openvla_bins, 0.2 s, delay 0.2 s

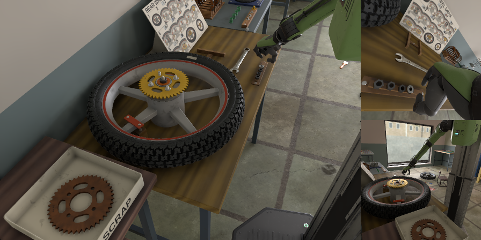R 371 -262 1283, 21 61 77, -65 -50 57, 13, tips 18 27 106, 17 67 107, 6 44 75, -10 41 66. Base. Camera 777, -6 -71 -70

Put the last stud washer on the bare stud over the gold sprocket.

128 128 128 128 128 128 36 128 128 128 128 128 128 128 128 128 128 128 128 128 128 128
